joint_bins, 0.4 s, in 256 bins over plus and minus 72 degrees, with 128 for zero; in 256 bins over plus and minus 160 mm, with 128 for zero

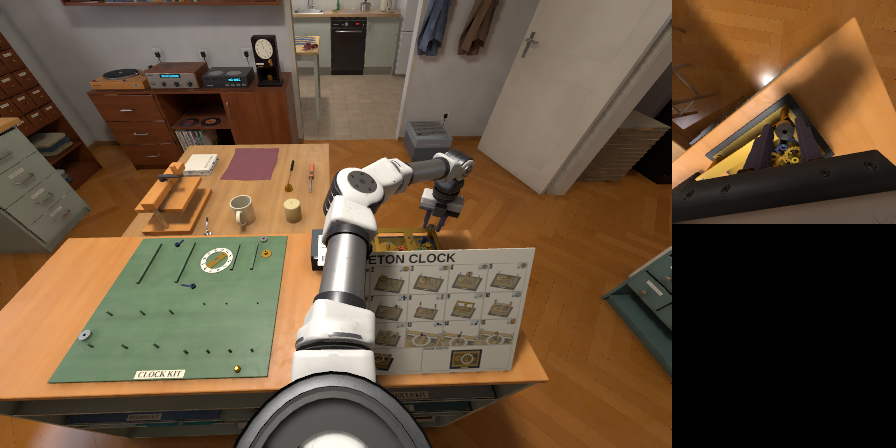R joints 1 95 108 60 77 78 -35, 813 -324 79, 0 1 -100, -41 -91 -1, 31. Torso joints 670. Base. Camera 251 -2 664, 70 -2 -71, -3 -100 0

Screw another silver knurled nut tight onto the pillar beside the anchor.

129 130 132 128 124 125 45 71 128 128 128 128
